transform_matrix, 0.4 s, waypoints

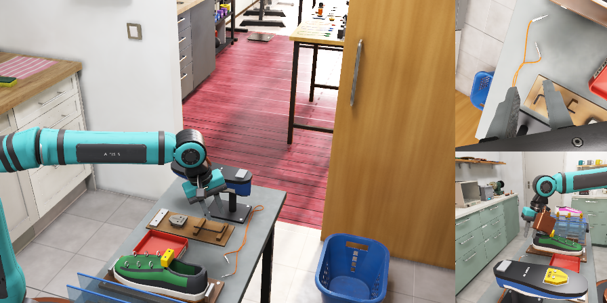R 552 375 1019, 23 17 -96, -65 -71 -28, 29. Camera 1139 -560 1851, -44 75 -50, 86 50 0
matrix: 0.727 -0.648 0.227 0.552 -0.685 -0.709 0.167 0.375 0.053 -0.277 -0.959 1.019; gripper: 0.029

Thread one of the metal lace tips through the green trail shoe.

matrix: 0.800 -0.599 -0.003 0.572 -0.599 -0.800 0.000 0.394 -0.003 0.002 -1.000 0.890; gripper: 0.022
